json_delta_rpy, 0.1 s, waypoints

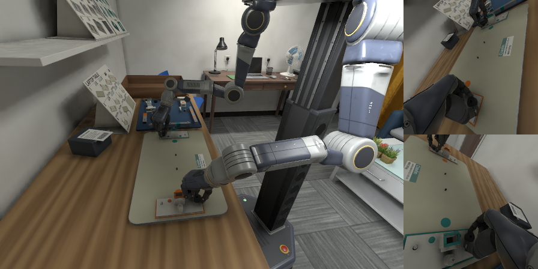R 448 -312 831, -1 1 -100, 77 63 0, 10, tips 14 29 124, 15 64 125, 7 44 64, -9 41 57, -21 41 52. L 450 111 830, 0 1 -100, -54 84 0, 10, tips 16 -30 124, 15 -64 125, 7 -44 64, -9 -40 57, -21 -40 52. Base. Camera 630 470 1298, -39 -77 -51, -91 42 5

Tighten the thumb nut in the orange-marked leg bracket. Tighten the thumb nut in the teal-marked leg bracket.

{"right": {"position": {"x": 0.4, "y": -0.6, "z": 0.2}, "rotation": {"roll": -0.6, "pitch": -0.1, "yaw": -25.2}, "grip": 0.00, "thumb": {"thumb_x": 3.2, "thumb_y": 15.0, "thumb_z": -4.4}, "index": {"index_x": 2.2, "index_y": -16.0, "index_z": -5.0}, "middle": {"middle_x": 0.0, "middle_y": 0.9, "middle_z": -1.1}, "ring": {"ring_x": -0.1, "ring_y": -0.3, "ring_z": 0.4}, "little": {"little_x": 0.3, "little_y": 0.0, "little_z": 0.0}}, "left": {"position": {"x": -0.8, "y": 2.1, "z": 0.2}, "rotation": {"roll": -0.1, "pitch": 0.3, "yaw": -26.3}, "grip": 0.00, "thumb": {"thumb_x": -0.1, "thumb_y": -15.4, "thumb_z": -4.7}, "index": {"index_x": 2.2, "index_y": 13.8, "index_z": -4.3}, "middle": {"middle_x": -0.1, "middle_y": 0.1, "middle_z": 0.1}, "ring": {"ring_x": -0.1, "ring_y": -0.5, "ring_z": -0.5}, "little": {"little_x": 0.2, "little_y": -0.3, "little_z": -0.5}}, "base": {"forward": -0.1, "left": 0.5, "turn_left": 0.0}}
